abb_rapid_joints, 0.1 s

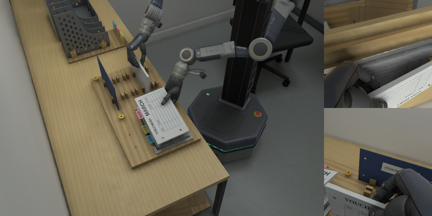R joints 88 57 -108 108 19 -44 83, 503 -298 911, 33 34 -88, 84 -54 11, 4, tips 16 36 124, 21 55 125, 4 55 125, -13 54 122, -28 54 109. L joints -16 45 -68 50 -13 -57 -95, 610 -101 851, 100 -7 0, 0 1 100, 4, tips 15 -35 125, 21 -55 126, 4 -54 126, -13 -52 121, -27 -50 109. Torso joints 625. Base. Camera 1349 390 1843, -54 -37 -75, -53 85 -3
T_ROB_R: MoveAbsJ [88.3,56.6,-107.9,107.9,18.9,-44.5,82.7], vmax, fine, tool0;
T_ROB_R: g_MoveTo 3.8;
T_ROB_R: Set_thumb [15.6,36.2,124.1];
T_ROB_R: Set_index [20.8,55.1,125.3];
T_ROB_R: Set_middle [4.5,55.0,124.9];
T_ROB_R: Set_ring [-12.7,53.9,122.3];
T_ROB_R: Set_little [-27.6,53.9,109.3];
T_ROB_L: MoveAbsJ [-16.2,44.7,-68.3,50.4,-12.9,-57.1,-95.4], vmax, fine, tool0;
T_ROB_L: g_MoveTo 4.1;
T_ROB_L: Set_thumb [14.7,-35.3,125.1];
T_ROB_L: Set_index [21.1,-55.1,125.9];
T_ROB_L: Set_middle [4.0,-53.7,125.9];
T_ROB_L: Set_ring [-12.7,-52.1,120.9];
T_ROB_L: Set_little [-27.1,-49.9,108.7];
Set_torso [625.1];
Set_base [0.0,0.0,0.0];

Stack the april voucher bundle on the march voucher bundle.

T_ROB_R: MoveAbsJ [87.7,58.7,-105.3,110.6,21.8,-47.4,82.6], vmax, fine, tool0;
T_ROB_R: g_MoveTo 0.0;
T_ROB_R: Set_thumb [17.5,58.6,114.6];
T_ROB_R: Set_index [20.1,44.1,121.1];
T_ROB_R: Set_middle [4.7,50.1,122.8];
T_ROB_R: Set_ring [-12.0,49.5,120.4];
T_ROB_R: Set_little [-27.4,52.4,109.2];
T_ROB_L: MoveAbsJ [-15.8,45.6,-66.8,51.4,-7.8,-58.3,-100.0], vmax, fine, tool0;
T_ROB_L: g_MoveTo 2.5;
T_ROB_L: Set_thumb [14.7,-34.3,125.1];
T_ROB_L: Set_index [21.1,-56.1,125.9];
T_ROB_L: Set_middle [4.1,-54.7,125.9];
T_ROB_L: Set_ring [-12.7,-53.1,120.9];
T_ROB_L: Set_little [-27.7,-50.1,108.7];
Set_base [0.1,0.1,0.0];
